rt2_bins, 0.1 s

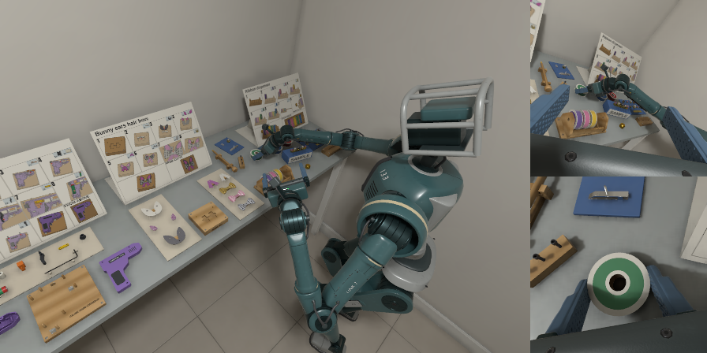R 690 -154 19, 60 14 -79, 22 -98 -1, 65. L 400 202 302, 57 -82 -7, -74 -55 39, 110. Base. Camera 157 850 894, 32 -67 -67, -85 -51 11

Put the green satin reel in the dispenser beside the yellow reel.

0 127 128 130 128 128 128 116 128 128 128 128 128 128 0 128 128 128
